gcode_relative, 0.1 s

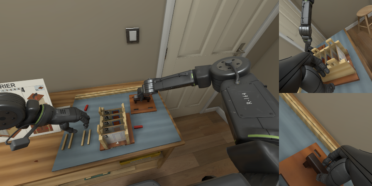R 589 -123 58, 0 0 -100, 99 16 0, 11, tips 15 25 104, 18 51 106, 2 48 105, -11 45 102, -24 45 92. L 364 169 192, 0 -1 -100, -37 93 0, 24, tips 13 -21 104, 17 -58 106, 4 -58 105, -11 -58 102, -23 -60 92. Base. Head -12 44. Camera 134 -16 564, 70 -15 -70, -21 -98 0

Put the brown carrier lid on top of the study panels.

T1 G91 G1 X0.2 Y-0.1 Z9.9 A0.0 B0.0 C0.0 S0.0
T2 G91 G1 X0.2 Y0.1 Z6.9 A0.5 B0.0 C0.0 S23.8
